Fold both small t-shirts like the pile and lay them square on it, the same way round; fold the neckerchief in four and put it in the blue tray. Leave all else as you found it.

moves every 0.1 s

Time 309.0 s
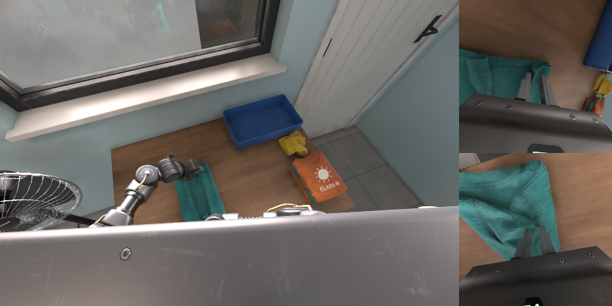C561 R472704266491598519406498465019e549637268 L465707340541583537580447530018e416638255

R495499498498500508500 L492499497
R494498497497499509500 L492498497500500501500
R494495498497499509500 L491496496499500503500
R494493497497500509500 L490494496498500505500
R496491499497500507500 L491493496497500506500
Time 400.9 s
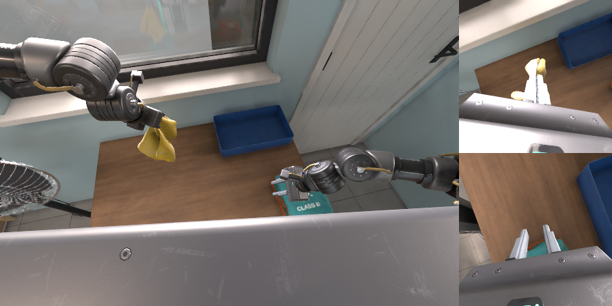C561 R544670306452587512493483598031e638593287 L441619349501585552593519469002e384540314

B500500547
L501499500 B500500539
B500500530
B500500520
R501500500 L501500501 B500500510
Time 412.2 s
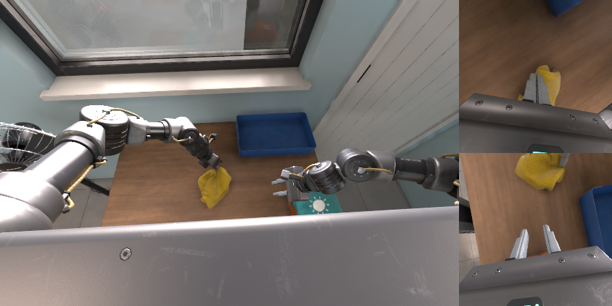C561 R544670305452587512493482598031e638592287 L487700341531595499573475437002e424593317

L501519516500503500500
L501515513500503500500
L500510509
L500506506500501500500
hold
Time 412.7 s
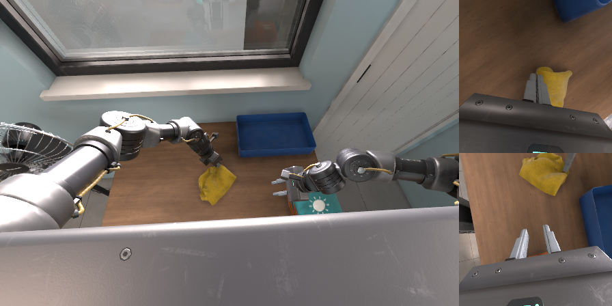C561 R544670305452587512493482598031e638592287 L487706346531595497571475434002e433597316

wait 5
L500500500
hold
hold
R499500500 L500500500500500500510
R498500500 L500500500500500500505
R497501500 L500500500500500500509
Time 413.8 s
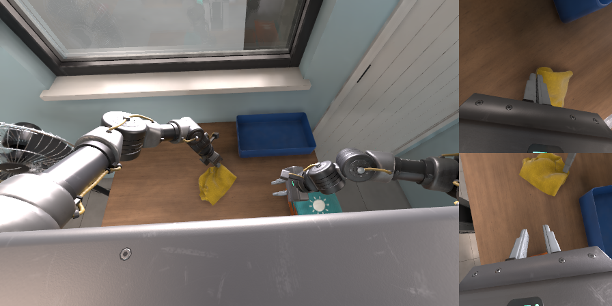C561 R544670306452587512493483598031e638593287 L488706346531595497571475434006e434597316

R495502499
R492503499 L500500500500500500506
R489504498
R487505498 L499498500500500500505
R483506498 L498493501
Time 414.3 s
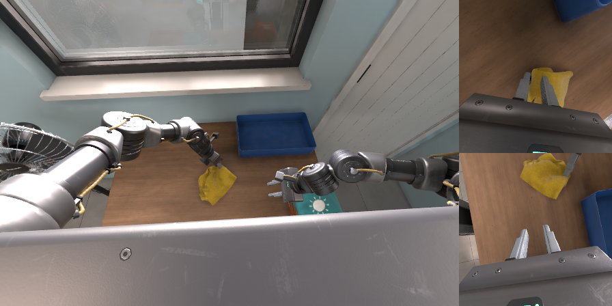C561 R540672305452587512493483598031e635596288 L487706346531595497571475434022e434597316

R480507498501500500500 L497488502500501500504
R477508498 L497483501501502499500e487485508
R476509498 L494481498502504499500
R476510497 L490480493505508499500
R476511497 L487480486507512499503
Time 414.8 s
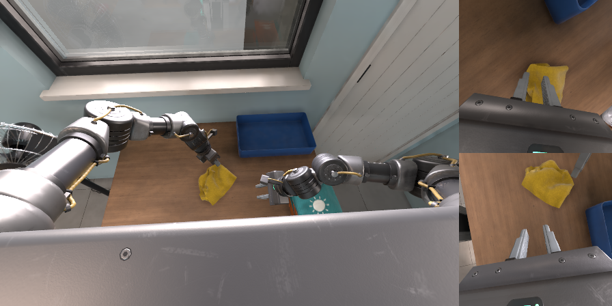C561 R530676304452587513493482598031e625604291 L485699346531595498568476431026e425590319

R475511497501500500500 L484480479509513499500
R474511497 L482481474509514499500
R473512496 L482485471509515499500
R473513497 L482488471509515498500
R472515497501501500500e474516503 L481490469510516498500e467491491
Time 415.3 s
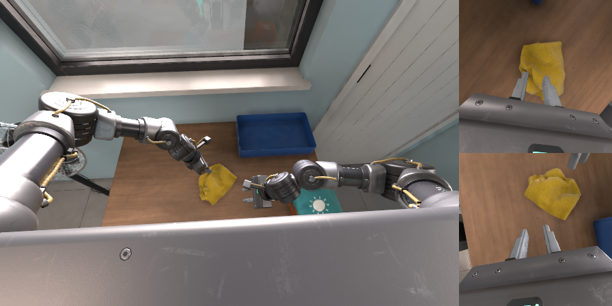C561 R515683302452587513493481598031e614613293 L477689333534594506546489412029e407583318

R472516497e474516502 L480492467510516498503e465496487
R472515497e474516500 L481494466510516499500e467500484
R473515496 L483497467509515499500e467508479
R475514497501500500500 L486500470508513499500e470511477
R477514497 L488503473507511499500
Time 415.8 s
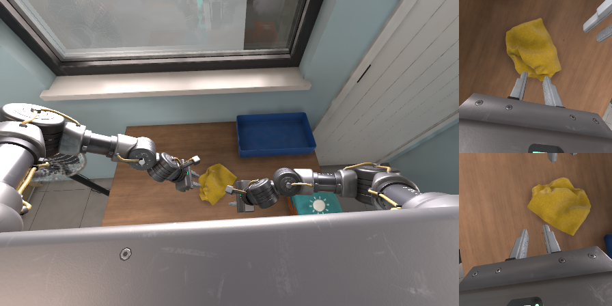C561 R502690301452587514494480598031e601621293 L468687317538592512521504402032e390585309

R479512498 L490505476506509499500
R482510498 L492506480505508499500e483512481
R486508499 L494506484504507499500e485513481
R490506499 L496505488503505499500e489511484
R493504499 L497504493502503499500
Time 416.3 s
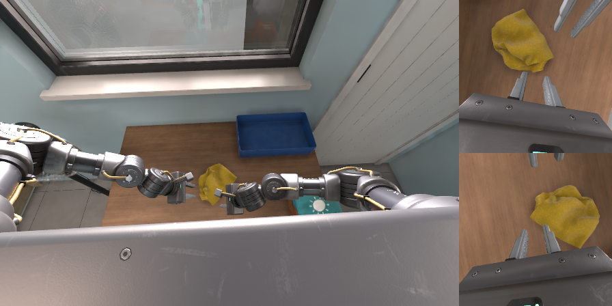C561 R493695300452587515493480598031e592625292 L464689308541590515508512401032e382590300

R496503499 L499503496502502500500
L500502498501501500500
hold
hold
R498502500500500499500
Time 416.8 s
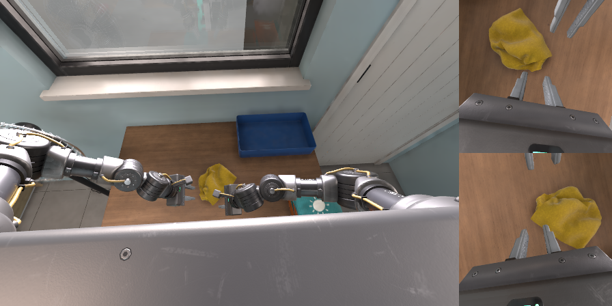C561 R492696300452586515494480598031e591625291 L463690306542590515506514401032e382591298

R496505501500500497500
R493508502500501494500
R492511502500502492500
R490513502500502491500
R490514502500502491500
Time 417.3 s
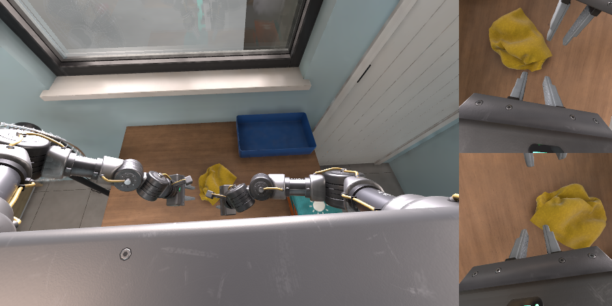C561 R489701300461591516493480598031e582627292 L463690306542590515506514401032e382591298

R489514503499502491500
R490514502499502492500
R491514502500501492500
R492513502500501493500
R495511501
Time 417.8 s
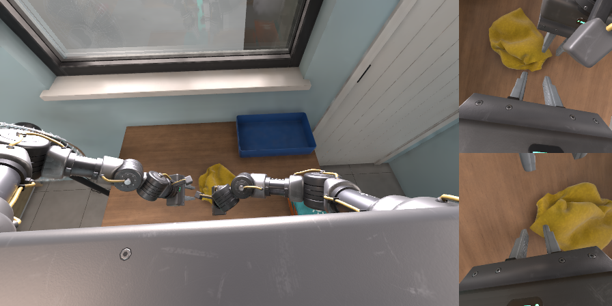C561 R484708302475595516493482598031e568629291 L464690306542590515506514401032e382591298

R498508500
R500505500
hold
hold
hold
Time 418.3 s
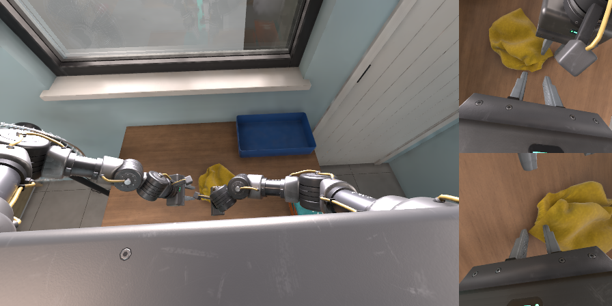C561 R483711302476596516493482598031e566629291 L463690306542590515506514401032e381591298

hold
hold
hold
R500501500
R500502500
R499502500
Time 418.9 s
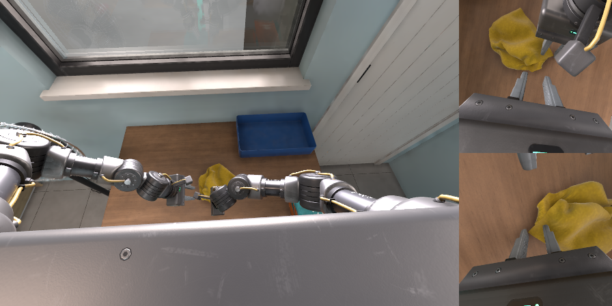C561 R483711302476596516493482598031e566629291 L463690306542590515506514401032e382591298

R499502501
R499503501
R499502502500500500494
R499502503
R499502503500500500489
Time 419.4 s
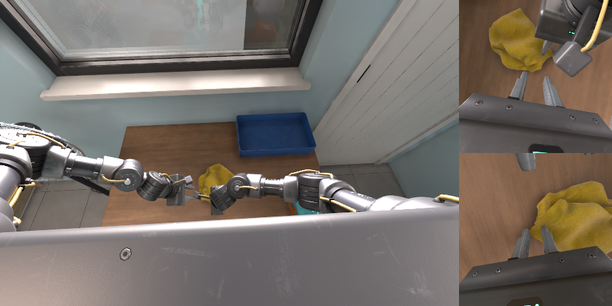C561 R483711302476596515493483598020e565629291 L463690307542590515506514401032e382591299

R499502504
R500501502501500500495
R500501503
R499501502500500500495
R499501503
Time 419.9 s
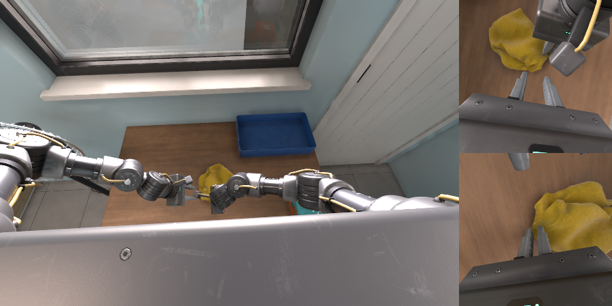C561 R483711303477596515493483598010e565629292 L463690307542590515506514401032e382591298

R499501502500500500497
R500501502
R500501501501500500495
hold
R500501500
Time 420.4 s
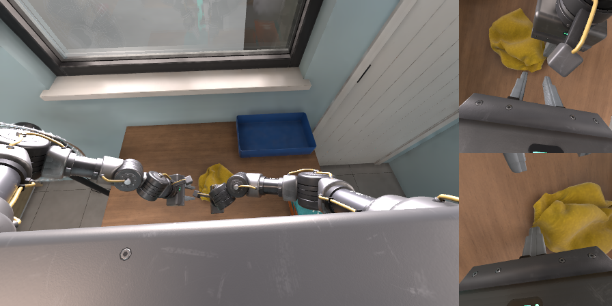C561 R483712304477596516493482598000e564629292 L463690306542590515506514401032e382591298

R500502501
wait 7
R500503501
hold
R500502500
hold
hold
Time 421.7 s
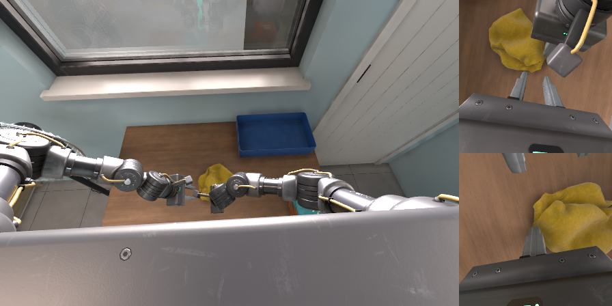C561 R483712304477596516493482598000e564629292 L463690307542590515506514401032e382591298

R500501500 L499500501
R500500500500500500510
R500498501500500500507 L498499501500500499500
R500495501499501500510 L496498502500500498500
R500493501498501499500 L494497503500501497500
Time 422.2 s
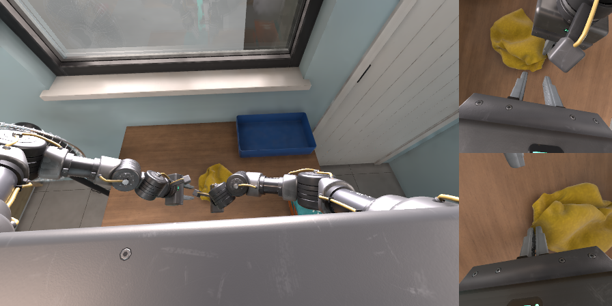C561 R483710304477596515494483598004e564629292 L462690307543589515507514401032e380591298

R500493500497500496516 L494497503500501496500
R500494502496500494500 L493497503501501496500
R500495504495501493506 L491497503501500496500
R500497505495501492500 L490496504500500495500
R500499505495501492505 L490496505500501495500
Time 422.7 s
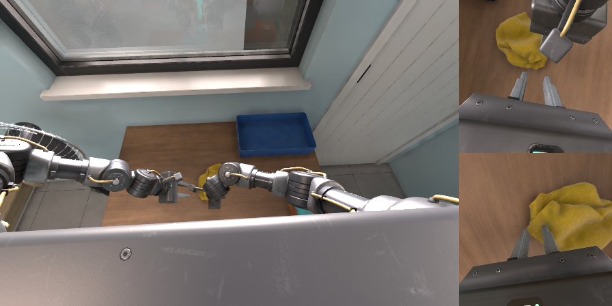C561 R483708306488599508493491599031e557628292 L458688309550585515506514401032e375589294

R500500505495501492500 L491496505500501496500
R500501504495501493500 L492497504500500496500
R500502502496501495500 L493498503500500496500
R500504500498500497500 L494498502
R501505499 L496498502500501498500
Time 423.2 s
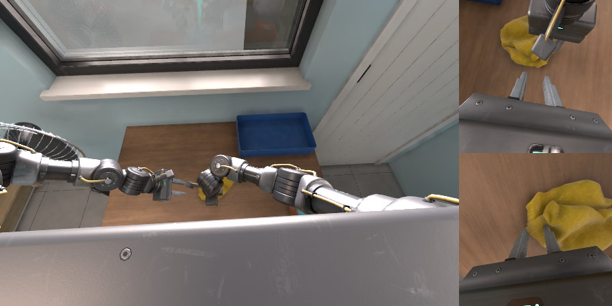C561 R483709307496600502494498600031e547626292 L454687310555582515507514401032e371587290

R500506499 L498498502
R501506500 L499499501500500499500
R500504500
R500502500 L499500500
hold
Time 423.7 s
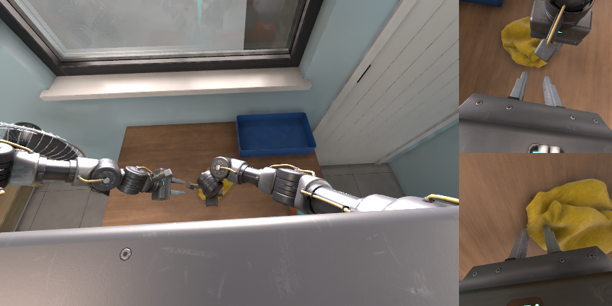C561 R483711307497600502493498600031e547626292 L454686311556582515506513401032e370586290

hold
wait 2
R500501500
R500503500
R500503500
R500503500
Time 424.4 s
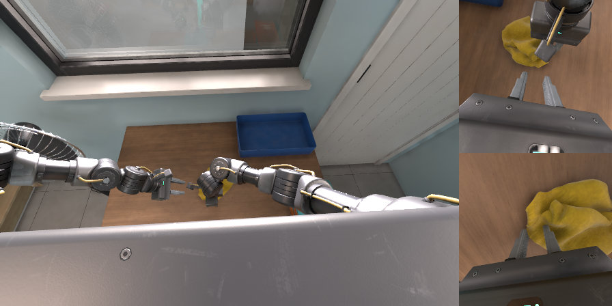C561 R483712307497600502493497600031e546626292 L453686311556582515506513401032e370586290

R500504500
hold
R501503500
R501502500499501500497
hold
R500503500 L500500500
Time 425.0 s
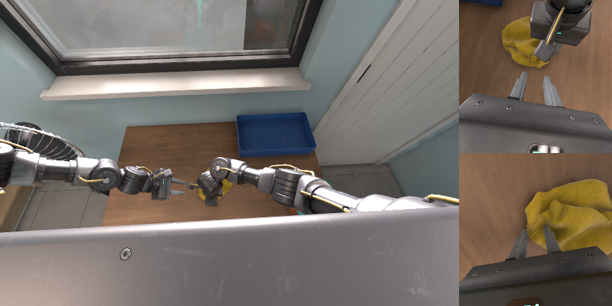C561 R483712307497600503494497600028e546626292 L454686311556582515506513401032e370586290

hold
R501503499499500500496
hold
R501503499499500500495
hold
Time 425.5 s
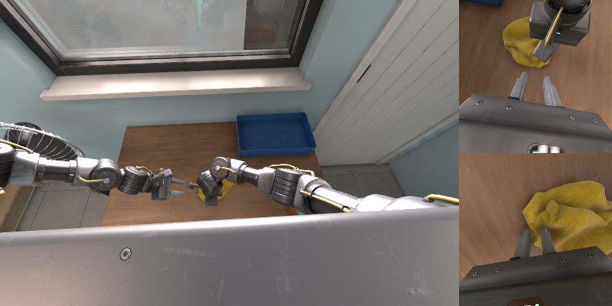C561 R482712307497600502494497600020e546626292 L454686311556582515506513401032e370586290

R501503498500500500496
hold
R501503499499500500495
R501503499
R501503499499500500497
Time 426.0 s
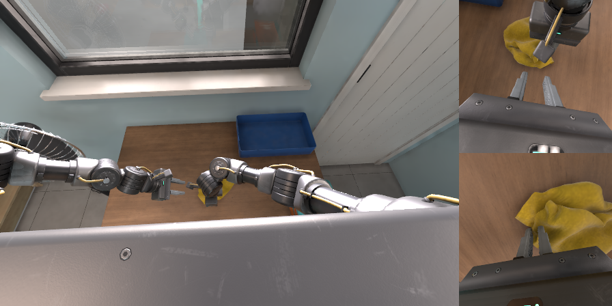C561 R482712307497600503494497600012e546626292 L453686311556582515506513401032e370586290

hold
R502503499499500500497
hold
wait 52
R501504499
hold
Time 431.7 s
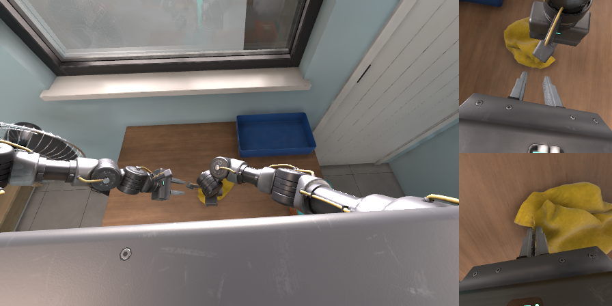C561 R482712307497600502494498600005e546626293 L453686311556582515506513401032e370586290

R502503499
hold
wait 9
R501496499500500500500
R503491499
R505485500501500502495
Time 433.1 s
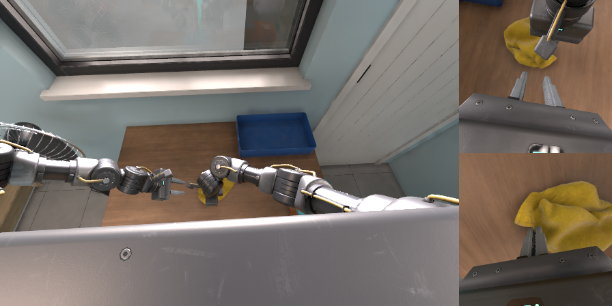C561 R483709307496600502494497600004e547626292 L454686311556582515506513401032e370586290

R508481501502499504500
R512480501504499506500
R517481501504499508500
R522482502505499508500
R524484502505499508500
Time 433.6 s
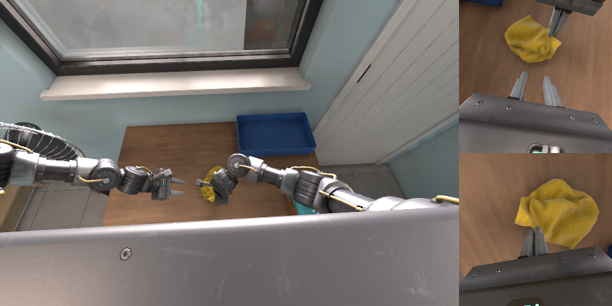C561 R491700308485598509493490599003e563629292 L453686311556582515506513401032e370586290

R522489502504499507500
R517493502502499505500
R510496501501500503500
hold
hold
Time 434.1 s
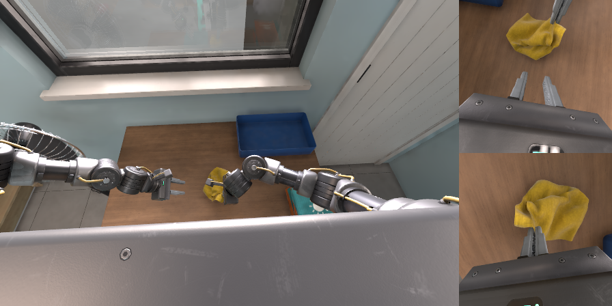C561 R497697308478597512493486599003e576629290 L453686311556582515506513401032e370586290

hold
hold
R501497502 L500499501501500499500
R501493504501500500500 L500499502501500498500
R500487508501500501500 L499498503500500497500
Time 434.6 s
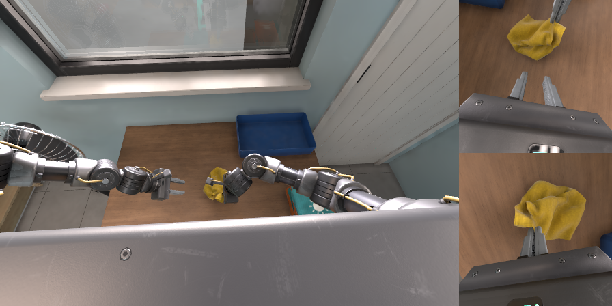C561 R497695309478597513494486599003e576629291 L453686312557580515507514401032e369586289

R500481510501499501500 L498496504500501497500
R500473514502499501500e497490516 L497494506500501495500
R500467516502500501500e497482528 L497493508500501494500
R500463517502500502500e498474537 L497492509500501493500
R501461517502500502500e499468541 L496492510501501493497
